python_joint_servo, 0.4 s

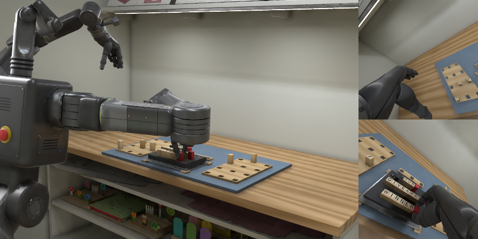R joints 92 87 -81 134 56 -74 67, 423 -351 66, 2 1 -100, 97 -25 2, 6, tips 14 31 125, 16 60 126, 7 45 63, -10 43 56, -22 42 51. L joints 129 17 -77 85 82 -100 67, 514 17 345, 0 0 -100, -100 0 0, 96, tips 15 12 123, 21 -106 124, 4 -106 125, -13 -107 122, -28 -104 102. Torso joints 185. Base. Camera -835 -1013 466, 87 46 -19, 47 -88 2
right.servo_j([1.598, 1.512, -1.417, 2.346, 0.979, -1.293, 1.174])
right.gripper.move(0.006)
right.move_thumb(0.014, 0.031, 0.125)
right.move_index(0.016, 0.060, 0.126)
right.move_middle(0.007, 0.045, 0.063)
right.move_ring(-0.010, 0.043, 0.056)
right.move_little(-0.022, 0.042, 0.051)
left.servo_j([2.256, 0.296, -1.350, 1.485, 1.439, -1.745, 1.165])
left.gripper.move(0.096)
left.move_thumb(0.015, 0.012, 0.123)
left.move_index(0.021, -0.106, 0.124)
left.move_middle(0.004, -0.106, 0.125)
left.move_ring(-0.013, -0.107, 0.122)
left.move_little(-0.028, -0.104, 0.102)
torso.move(0.185)
base.move(0.000, 0.000, 0.000)

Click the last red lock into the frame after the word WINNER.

right.servo_j([1.600, 1.515, -1.414, 2.350, 0.984, -1.296, 1.173])
right.gripper.move(0.018)
right.move_thumb(0.015, 0.024, 0.124)
right.move_index(0.015, 0.070, 0.125)
right.move_middle(0.007, 0.043, 0.067)
right.move_ring(-0.010, 0.040, 0.060)
right.move_little(-0.022, 0.041, 0.054)
left.servo_j([2.256, 0.297, -1.350, 1.487, 1.439, -1.745, 1.166])
